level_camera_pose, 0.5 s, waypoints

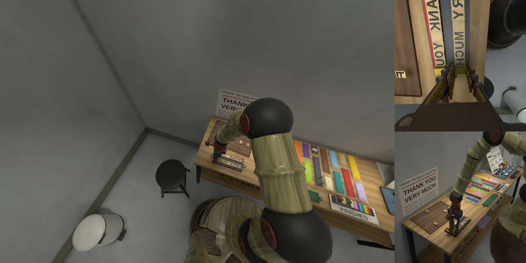R 138 906 361, 0 100 1, -33 1 -94, 25. Base. Camera 959, 0 84 54, 100 0 0
R535727340500600501467501406025 B500500500

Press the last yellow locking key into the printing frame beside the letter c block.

R534727340500600501467501406040
